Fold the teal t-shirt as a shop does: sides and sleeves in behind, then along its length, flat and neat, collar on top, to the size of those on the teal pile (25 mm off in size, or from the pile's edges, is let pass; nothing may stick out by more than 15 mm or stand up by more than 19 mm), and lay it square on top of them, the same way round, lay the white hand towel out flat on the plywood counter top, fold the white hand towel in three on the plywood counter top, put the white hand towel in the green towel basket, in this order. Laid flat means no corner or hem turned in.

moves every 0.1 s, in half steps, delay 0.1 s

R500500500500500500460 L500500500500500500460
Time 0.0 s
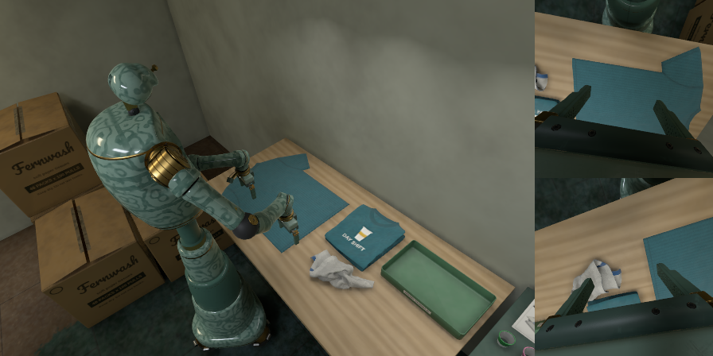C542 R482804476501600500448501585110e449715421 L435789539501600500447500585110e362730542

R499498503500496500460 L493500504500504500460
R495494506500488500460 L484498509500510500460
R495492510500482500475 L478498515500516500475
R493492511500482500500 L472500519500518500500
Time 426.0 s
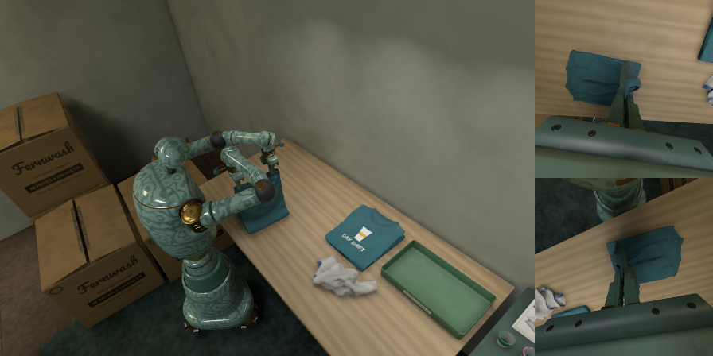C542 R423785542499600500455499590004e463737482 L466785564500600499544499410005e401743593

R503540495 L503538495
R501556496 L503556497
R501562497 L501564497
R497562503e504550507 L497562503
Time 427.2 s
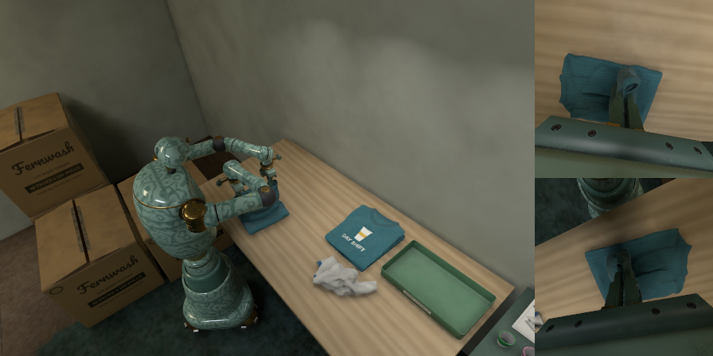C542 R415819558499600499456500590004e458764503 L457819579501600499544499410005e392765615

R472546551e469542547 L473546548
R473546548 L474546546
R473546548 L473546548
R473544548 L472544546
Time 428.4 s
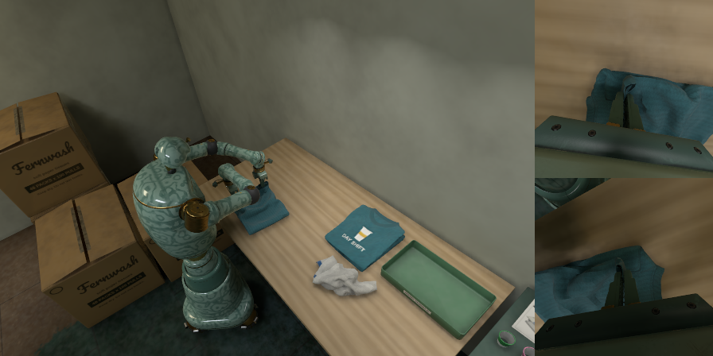C542 R400846586500600500456500590004e436784525 L443845607500600500544500410005e375780630

R490518516 L490518516
R490516514 L490514516
R491514513 L492512515
R493512513 L493512511
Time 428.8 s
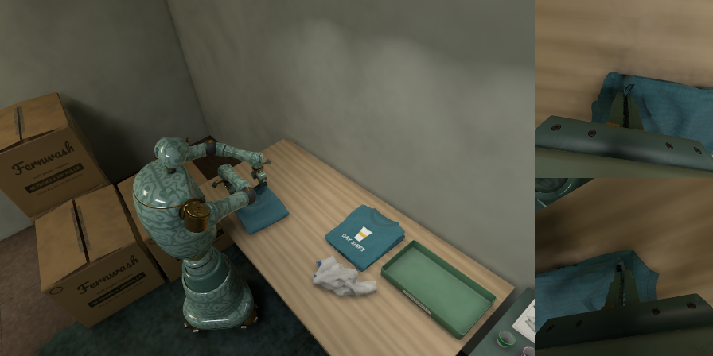C542 R398850590500600500456500590004e432786527 L441849611500600500544500410005e372782631

R495510510 L494510508
R494508508 L494508508
R494506506 L496506508
L497504503
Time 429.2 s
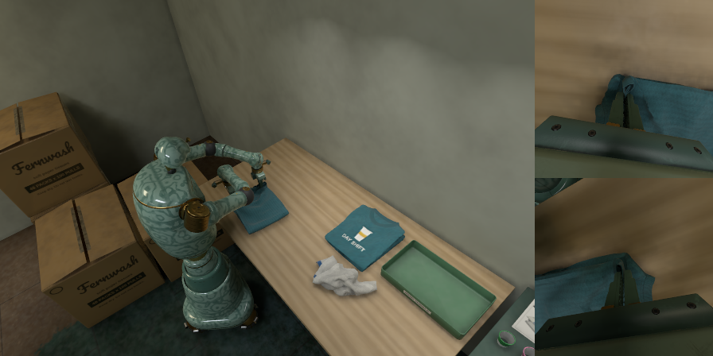C542 R397852592500600500456500590004e429787528 L440852613500600500544500410005e371783632

L498500501
R500500500
hold
hold
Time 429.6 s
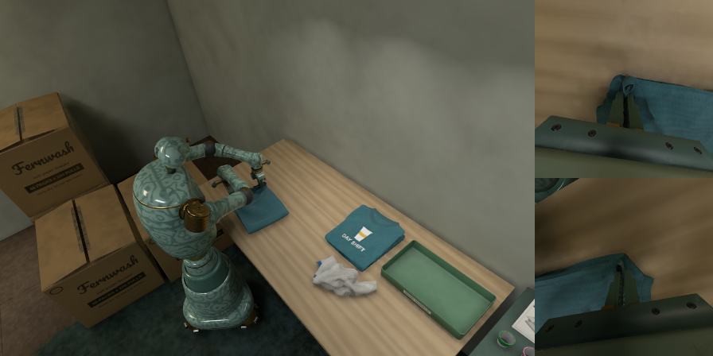C542 R397853592500600500456500590004e429787529 L440852613500600500544500410005e371783632

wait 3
R500500500500500500516 L500500500500500500515
L500502500
R497502499
R499502498 L499502498
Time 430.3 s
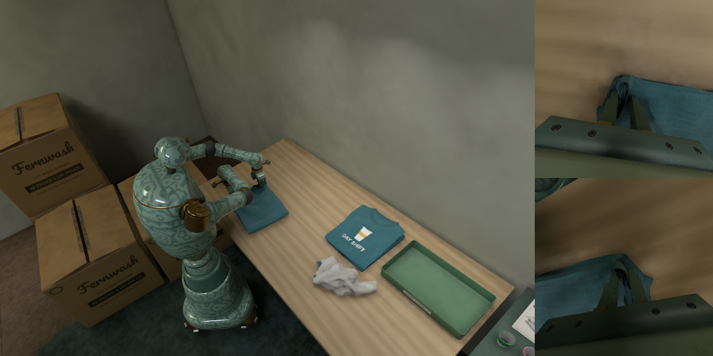C542 R397853592500600500456500590020e429787529 L440852613500600500544500410020e371783632

R500502500
hold
L498500501
hold
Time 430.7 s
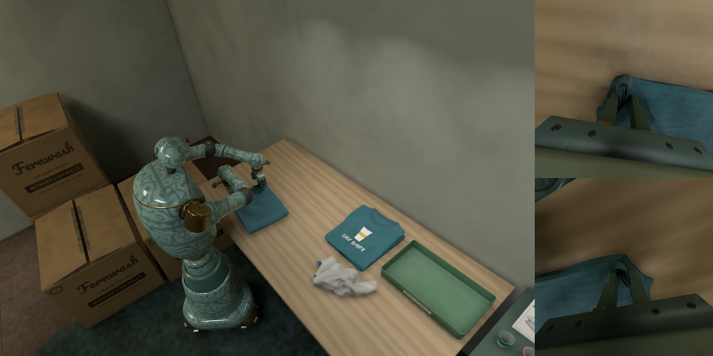C542 R397854592499600500456500590020e429788529 L440853613500600500544500410020e371783632

hold
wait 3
R498502501503500501500 L498504501503500501500
R497506503505500503500 L499508503505500503500
R495508504507500502500 L497508505507500502500
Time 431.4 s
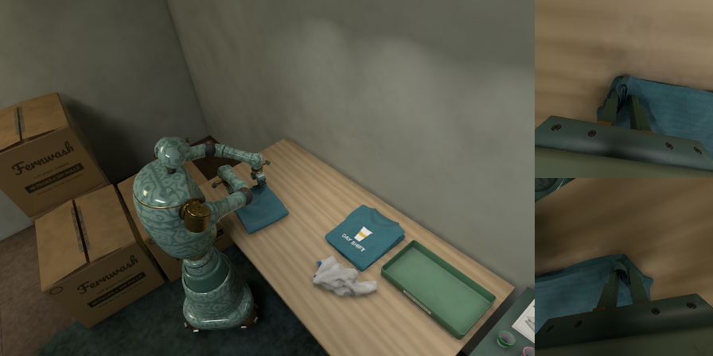C542 R396854592499600501456499590020e429788528 L439854614499600501544501410020e372784631

R494506506507500502500 L495504506507502502500
R493504511507500502500 L492502509508502504500
R490502516508500504500 L491502513509500503500
R489502518509500503500 L489502518509500503500
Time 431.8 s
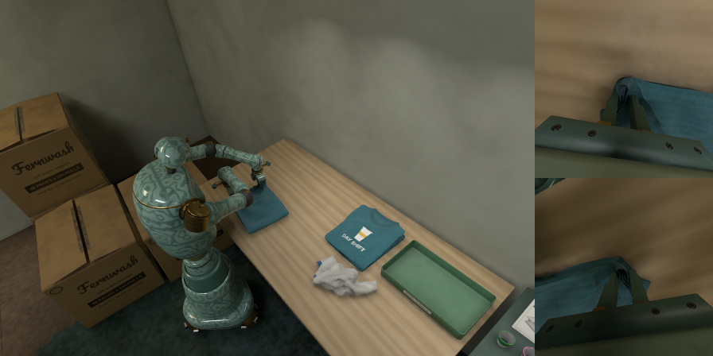C542 R395855594497600506456493590020e428790527 L438855615497600507543507410020e372783631

R488502521509500503500 L486500523508500504500
R486500523508500504500 L487500525508500504500
R486500523508500504500 L487500525508500504500
R488500523509500503500 L488500523508500506500
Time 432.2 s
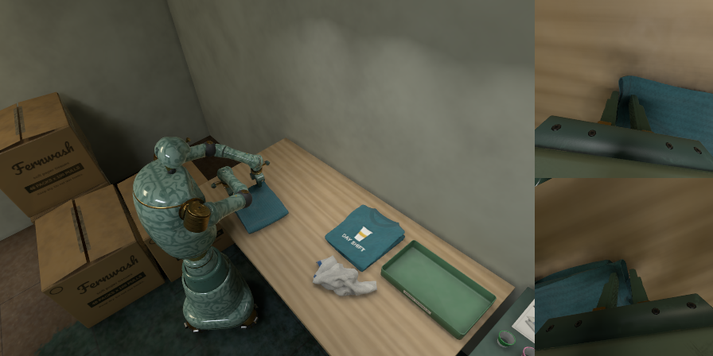C542 R393856599494599512456486589020e426791528 L436855620494599513543514411020e371783632

R491500518509500503500 L490500516509500503500
R495496510508500504500 L494498508507500502500
R497490503 L495492506505500503500
R498478501503500501500 L499478503
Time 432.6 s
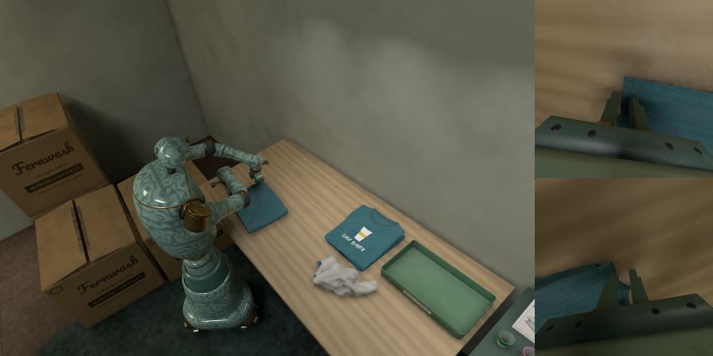C542 R391855603491598518457480588020e426792528 L434855624492598518543520412020e371782632

R500466500 L500466500
R501460497497500499500 L499460498497498499500
R502462493495500497500 L502460493495500497500
R505462484492500496500 L508462485493500498500
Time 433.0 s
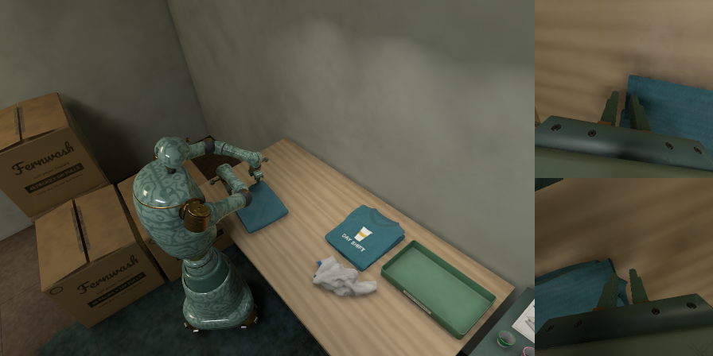C542 R391848602492598517457481588020e428788529 L434848623492598517543519412020e370778635

R514464471490500495500 L514464471491498497500
R522464456488498495500 L522464456488498495500
R527466444488498495500 L525464446490500495500e520480492
R532466434488500495500 L532464434490500495500
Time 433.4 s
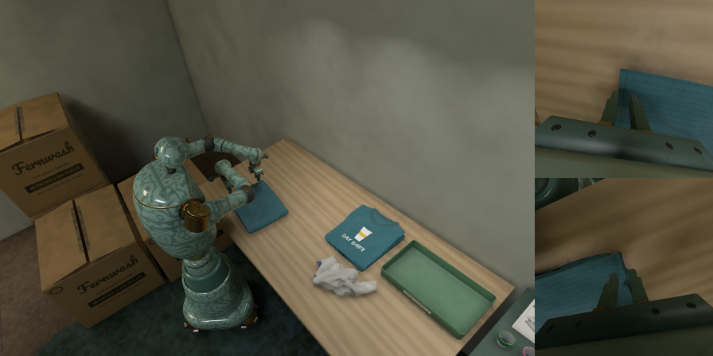C542 R395840595495599510456488589020e435782526 L438840616495599510544511411020e373774634

R537466424488500495500 L537466424488498495500
R542464414487498493500 L541464416488498495500
R542468414488498495500 L539466417490500495500
R527480444491500497500 L525478446494500495500
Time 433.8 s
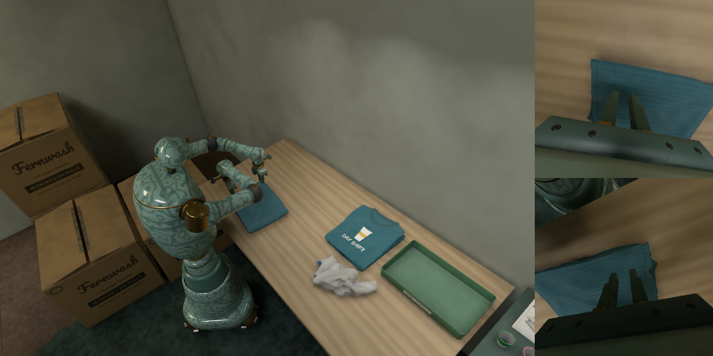C542 R403832578499600503455497589020e448774517 L446832599499600502545502411020e382771627

R508494479
L498500501
hold
B500499500
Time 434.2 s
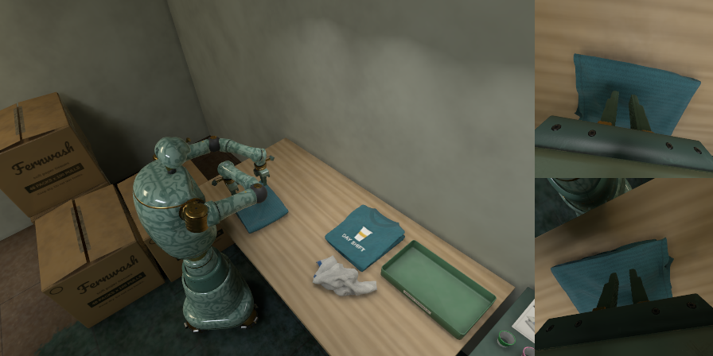C542 R405831573500600500455500589020e449772516 L448830595500600500545500411020e383771626

B499492500
B497480500
B495468500
B494460500
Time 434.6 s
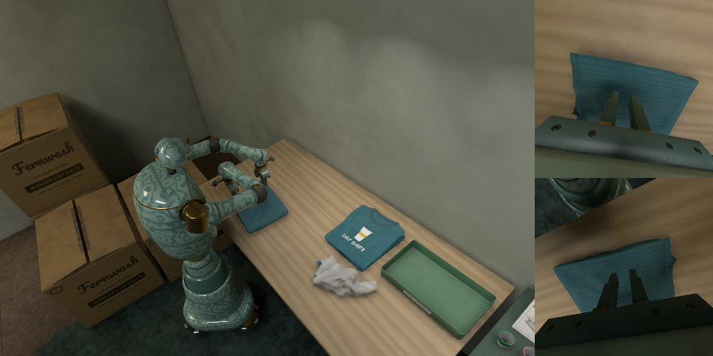C542 R407831568500600499455501589020e452772509 L450831590500600500545500411020e386771618

B494456500
B494458500
B495465500
B497476500
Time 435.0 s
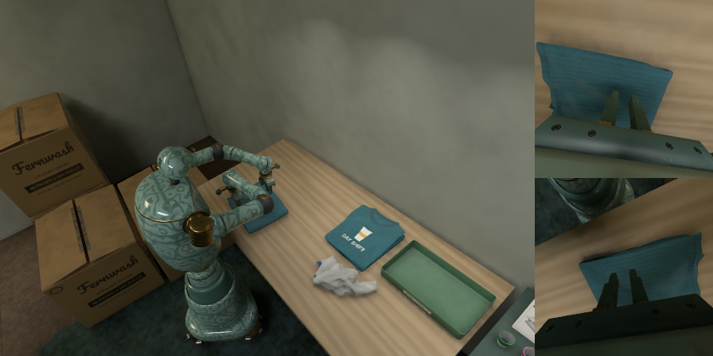C542 R415831550500600500455500589020e459772492 L457831572500600500545500411020e393771602

R499498503500500500500 L499498503 B498489500
hold
hold
R498500501
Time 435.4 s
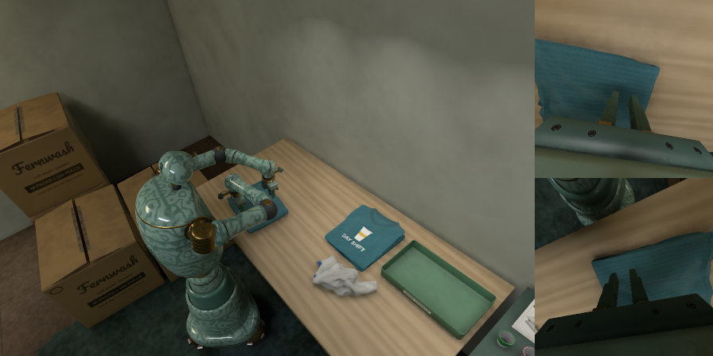C542 R416831546500600500455500589020e460772489 L459830568500600500545500411020e394771599

hold
hold
hold
hold
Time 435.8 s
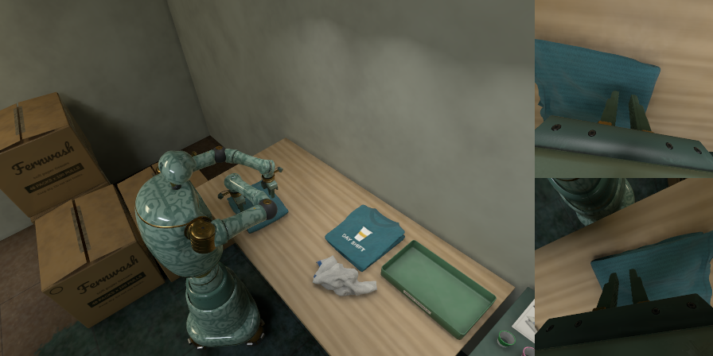C542 R416831546500600500455500589020e460772489 L459830568500600500545500411020e394771599

hold
hold
R507508489503500501524 L505508490503500501524
R515518481505500503500 L513518481505500503500
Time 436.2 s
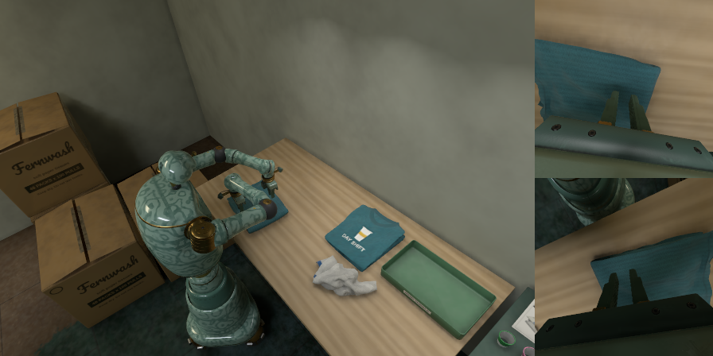C542 R416831546500600500455500589020e461773488 L459831568500600501545501411020e395771598

R521526473508500504500 L521524473508500504500
R526530469508498504500 L523528468508498504500
R529532466508498504500 L525532465509498503500
R529534466509500503500 L525532465509500503500
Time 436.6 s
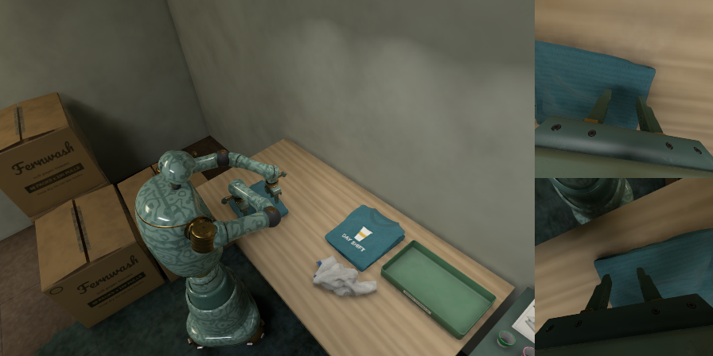C542 R422837540497600505454494589044e465780476 L464837562496600505546507411044e402774587

R527534465510500505500 L525530465509500503500
R527530466508500506500 L523530466509500503500
R523526472508500504500 L520526471507500502500
R516520478 L516518478504500501500
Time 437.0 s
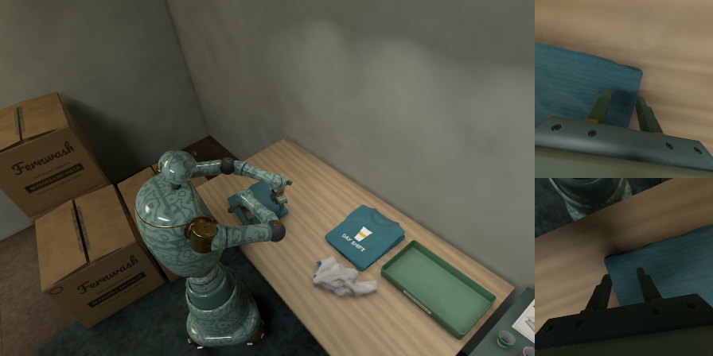C542 R428844533493599512455486588044e468786462 L469844554493599512545514412044e407777573

R509510489503498501500e499516475 L509510489
L501502496502500499500
hold
R498500501 L500498500
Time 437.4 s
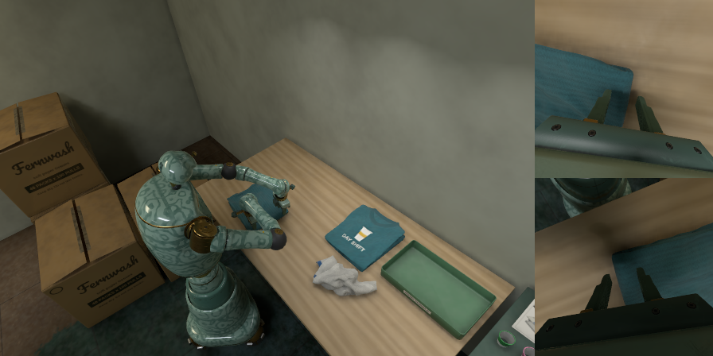C542 R430846531492599514454484587044e467788459 L471846552492599514545516412044e409777569

hold
hold
R500508500500502500503 L500510500
R503520501 L501520502
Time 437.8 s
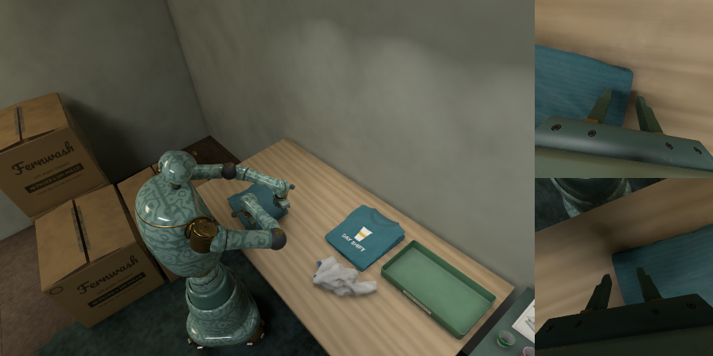C542 R430847531492599514454484587044e467789459 L471846552493599514545516412044e409778568

R503526501499500498500 L501526504
R503528501 L501528504
R503528501 L501528504
R501528502 L501528502499498498500
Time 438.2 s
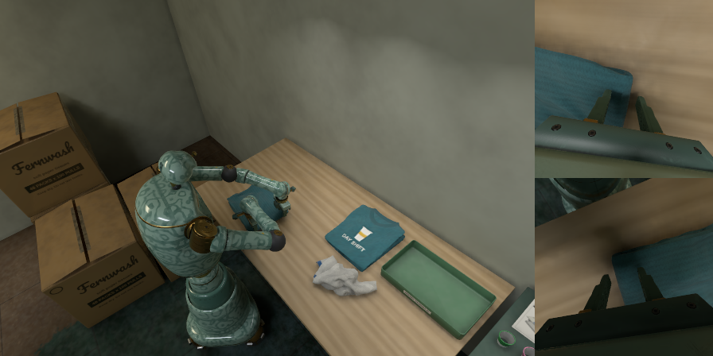C542 R430853531493599513454485588047e465792459 L471852553492599514545516412044e408781565

R500524500 L500526500
R500520500 L500520500
R500516500 L500514500
R497512499 L499510498
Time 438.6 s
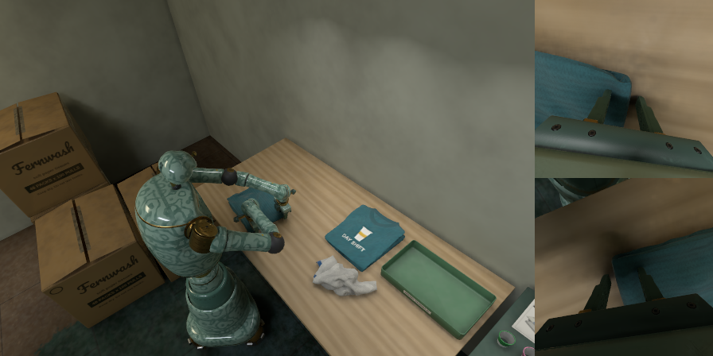C542 R431858531493599514454485588047e464795459 L472857553493599514546516413044e408783562

L498506501
hold
hold
hold
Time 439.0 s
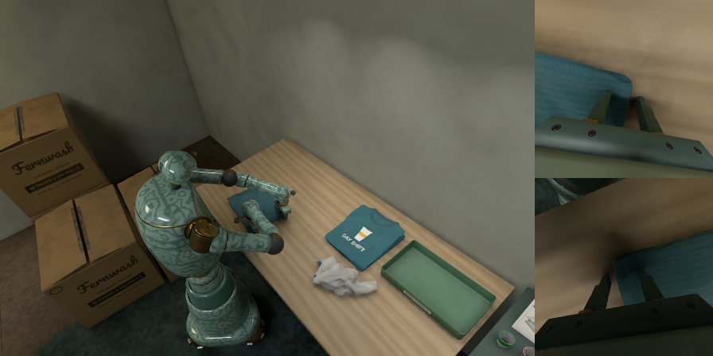C542 R431859531493599514454484588047e464795458 L472858553493599514546516413044e408783562

R500502500499500498497 L500502500500500500497
L498502501501500502500
R498502501500500500497 L499502503503500501500
R499502503501500502497 L497502503503500501500
R501502502503500501497 L497502505503500501500
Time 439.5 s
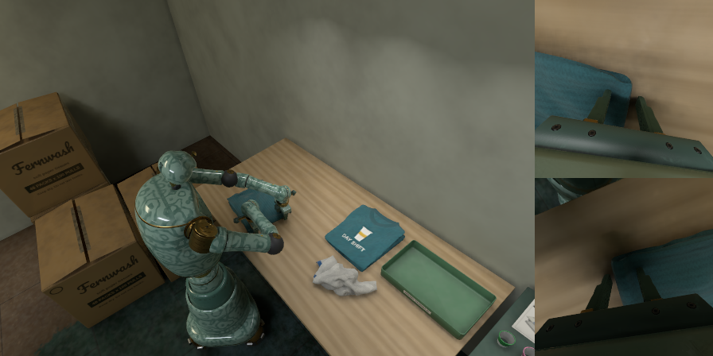C542 R430859531493599515454484588042e464796458 L472858553492599515546517413044e408783560

R499502503503500501497 L497502505503500503497
R499502503503500501497 L497502505505500503500
R499502503503500501497 L497502503505500503497
R498502501503500501497 L497502505505500503500
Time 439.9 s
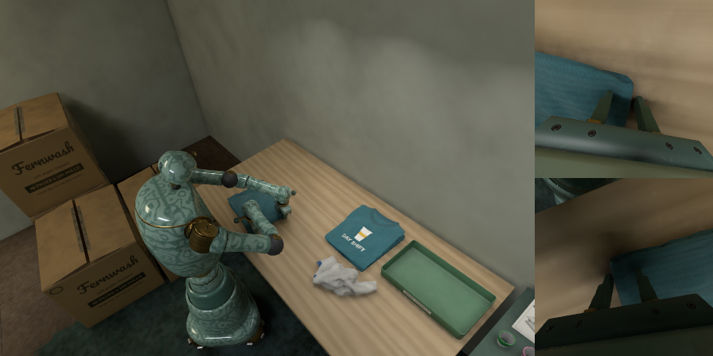C542 R430859532492598517455481587037e463796457 L471858554491598518546520413036e409783558

R499502503503500501500 L497502505503500501497
R499502503503500503497 L495502506503500501500
R497502503503500503500 L495502506503500501497
R499502503503500501497
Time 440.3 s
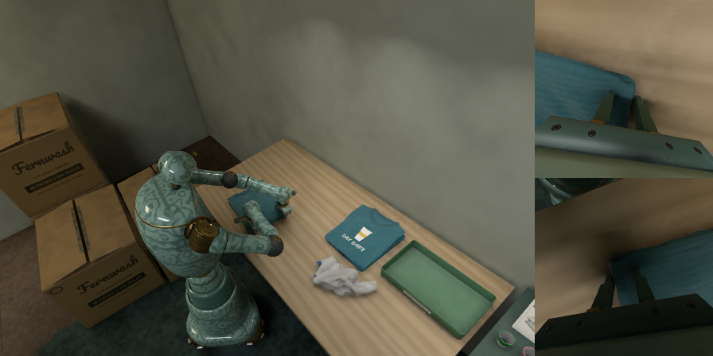C542 R430859533490598519455478587033e463797456 L471858554490597520545522414030e409783558

R497502503 L497502505500500500497
R497502505500500500497
L497500505500500500497
R499502503500500500497 L497500505
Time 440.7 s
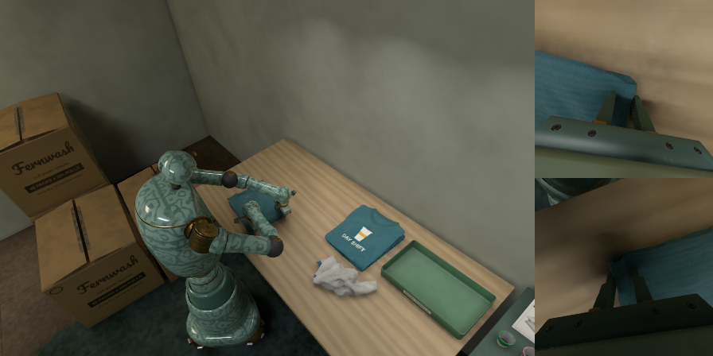C542 R429859533490597520455477586028e463797456 L471858555490597520545523414026e409783559

R499500503 L497500505500500500497
R497500503500500500497 L497500505
L497500503500500500497
R497502503497500499497 L497500503
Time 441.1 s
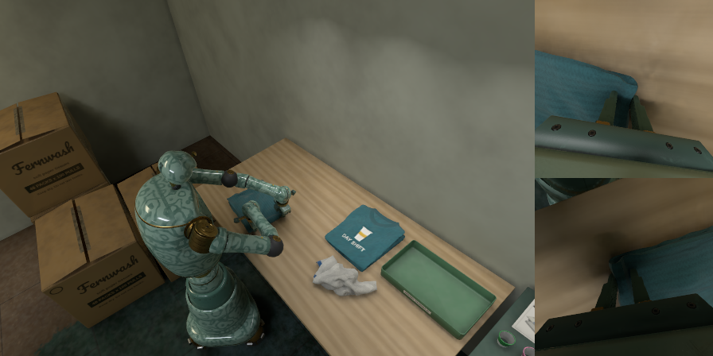C542 R429859534490597521455477586023e463797457 L470858556490597520545523414022e408783561

L497500503500500500497
R497500503500500500497
L499502503498500501497
R499502503500502500497
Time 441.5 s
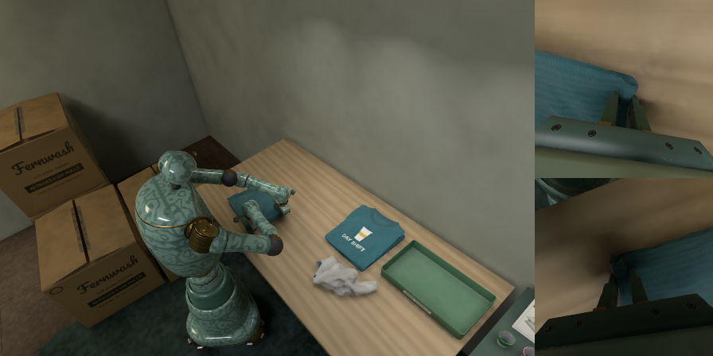C542 R429859535490597520455477586020e463797458 L470858556490597520545523414018e408783561

L501502502500500500497
R499502503498500501497
L499502503500498500497
R500502500500500500497
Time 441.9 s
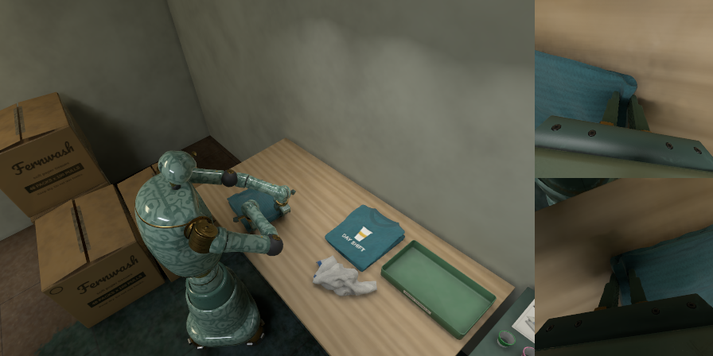C542 R429859535490597520455478587017e463797458 L470858556489597520545523414016e408783561

L499502503500500500497
R499502498500500500497
L499502503500500500497
R498502501500500500497
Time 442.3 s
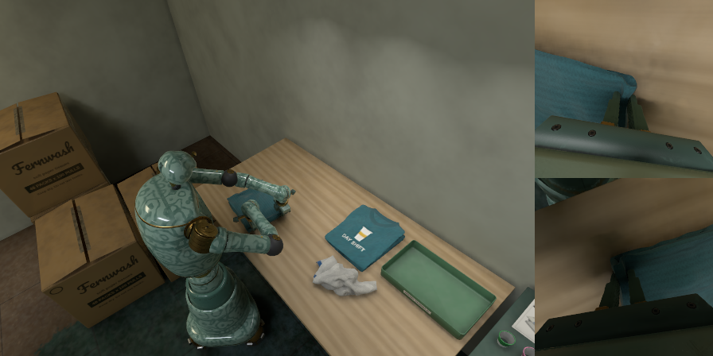C542 R429858535490597520455477587015e463797458 L470858556489597520545523414014e408783561

L500502500500500500497
R500502500498500501497
R500502500498500501494 L499502503500500500495
hold
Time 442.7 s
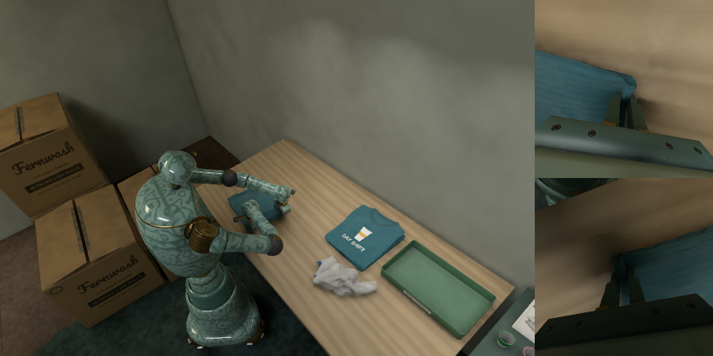C542 R429858535490597520455477587012e463797458 L470858556489597520545523414011e408783561

L499502503500500500496
R500502500500500500495
L500504500
hold
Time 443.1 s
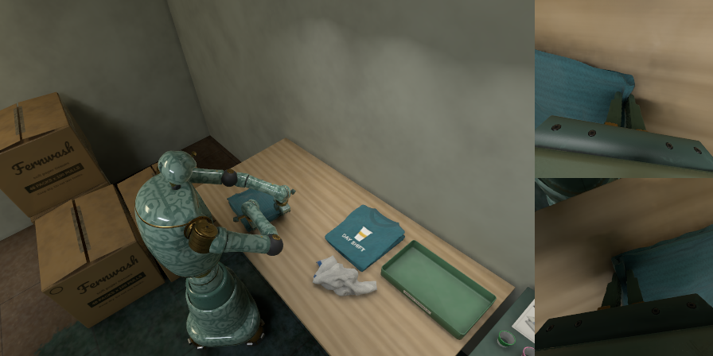C542 R429858535490597520455477586011e463797458 L470857556489597520545523414009e408783561

L500504500497500499497
R497504499500500500496
L498504501500500500497
hold
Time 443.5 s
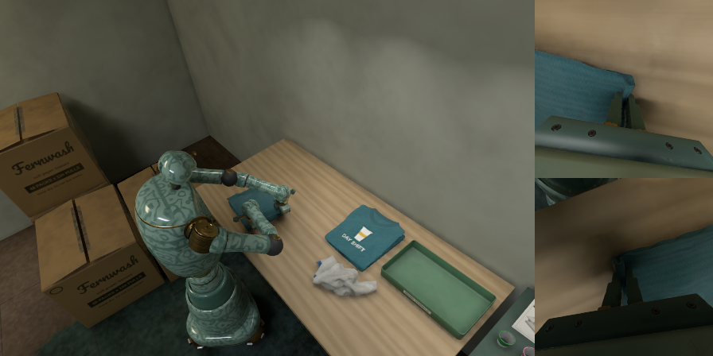C542 R429858535490597521455477586010e463797458 L470857556490597520545522414008e408783562

R500504500498500501500 L500504500
hold
hold
R499494503497500499500 L499496503497500499500
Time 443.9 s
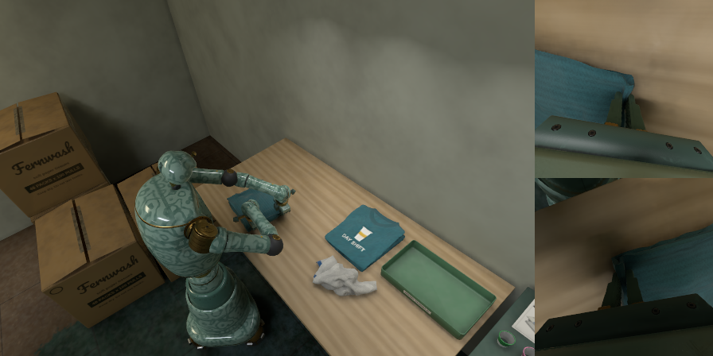C542 R429858535490597520455477587010e463797458 L470857556490597520545523414008e408783561

R495482506 L496484508
R494474508497500499497 L495474510496500499497
R493468511496500499497 L493468511495500497500e495482545
R493466511495500497497 L493466511e495478544
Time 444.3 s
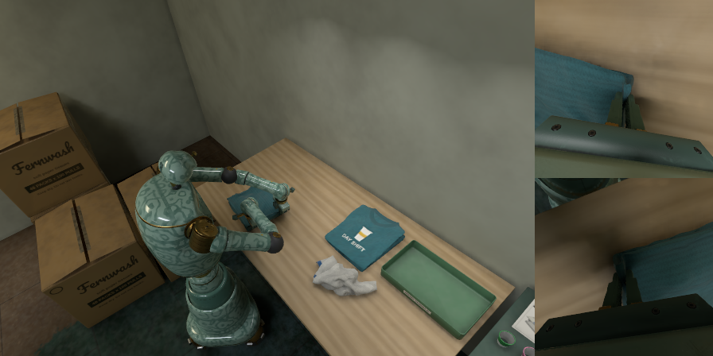C542 R428854536491598519455479587008e464794462 L469853558490598518546520413007e407781570

R493466511497500497497 L493466511497500499500e494482535
R494470508497500499500 L495470510496500499500
R496476508497500499500 L496476508
R497488503 L497486503
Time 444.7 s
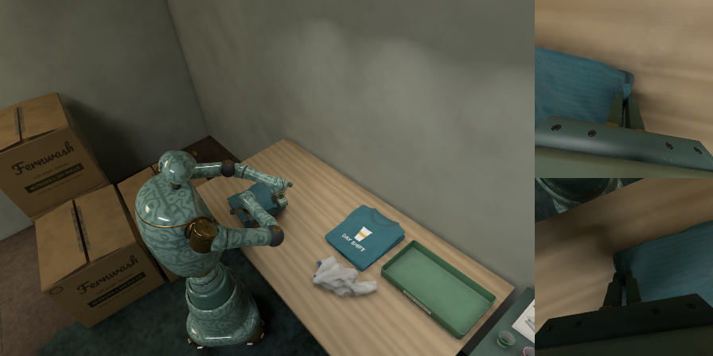C542 R427847538492598516455482587008e465789467 L468847560492598516546518413007e406778577

R498496501
hold
hold
hold
R496484508498500501500 L496486508499500498500
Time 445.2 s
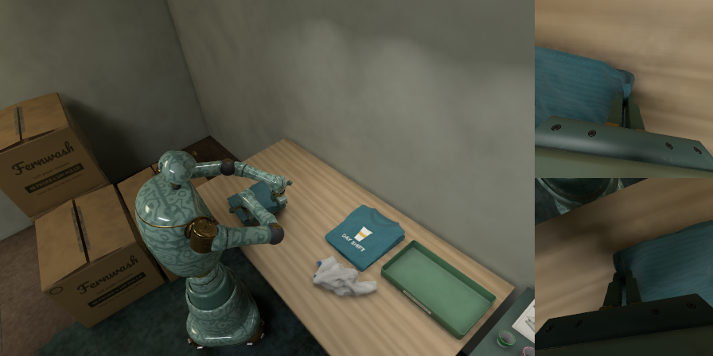C542 R427846539493598516455483588008e465789467 L468845560492598516546518413007e406777577

R491470513 L492472515497500499500
R489464518 L491464518
R489464518497500499500 L491462518497500499500
R489460518 L489462518
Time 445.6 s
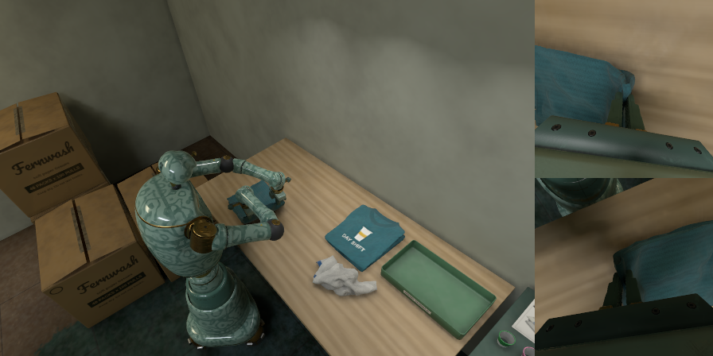C542 R425840542493599515455484588008e465784473 L466840563493599514546516413007e404774584

R489458518497498499500 L489460518497500499500
R489456520 L489456520
R488454521497500499500 L488454521498500501500
R488452521 L488452521496500499500
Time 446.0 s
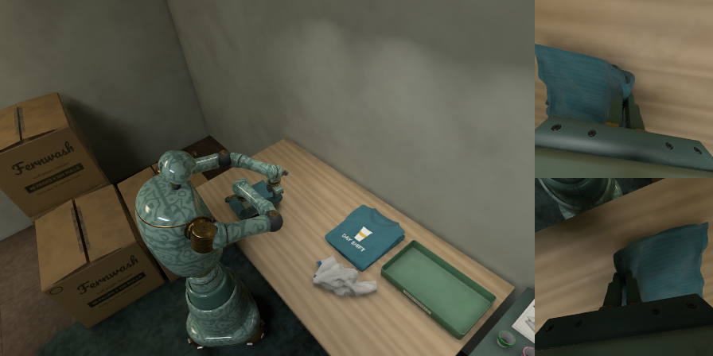C542 R423831546494599513454486588008e465776480 L464830568494599513546514412007e401769591

R488452521497500499500e492466530 L489452520
R488450521496500499500e490464530 L489450520497500499500
R489448518e490460530 L489448520
R489446518497500499500e492456528 L489446520497500499500
